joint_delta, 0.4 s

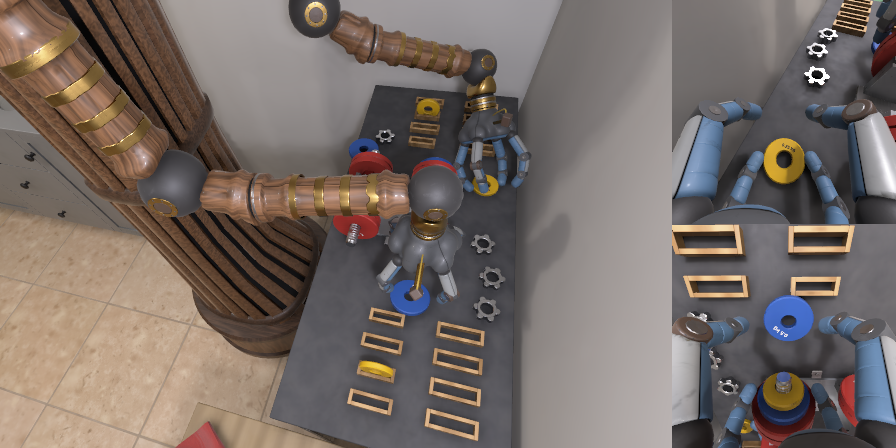R joints 15 8 -24 88 6 -95 -126, 598 -175 882, 0 5 -100, -70 71 4, 135, tips 0 -77 179, 77 0 179, 0 78 179, -78 0 179. L joints -15 24 40 51 35 -72 35, 743 120 845, 30 -68 -67, -45 -72 53, 92, tips 0 55 179, 55 0 179, 2 -57 179, -57 2 179. Torso joints 628. Base. Camera 583 -547 1621, -21 50 -84, 96 26 -9

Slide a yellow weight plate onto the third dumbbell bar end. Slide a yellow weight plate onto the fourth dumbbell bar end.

R500500500501500500500501t500500500i500500500m500500500r500500500 L506502500492500502492472t500491496i484500495m498519494r519498494 B500500500
